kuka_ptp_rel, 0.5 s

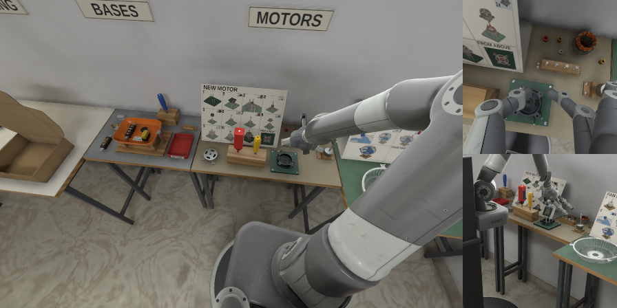R joints 33 25 35 129 123 -10 -48, 586 14 118, 44 9 -90, 24 -97 2, 27, tips 0 -27 175, 30 122 159, 0 22 177, -30 122 160. Torso joints 752. Base. Camera 9 174 809, 54 14 -83, 26 -97 0

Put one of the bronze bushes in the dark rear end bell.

PTP_REL {A1 8.26, A2 13.29, A3 10.59, A4 -14.76, A5 13.98, A6 -18.63, A7 -17.11}
GRIP(25.3)
SET_thumb({thumb_x 0.0, thumb_y -1.0, thumb_z 1.1})
SET_index({index_x 0.0, index_y -0.2, index_z 0.3})
SET_middle({middle_x 0.0, middle_y 4.5, middle_z 2.1})
SET_ring({ring_x 0.0, ring_y 1.2, ring_z -1.2})
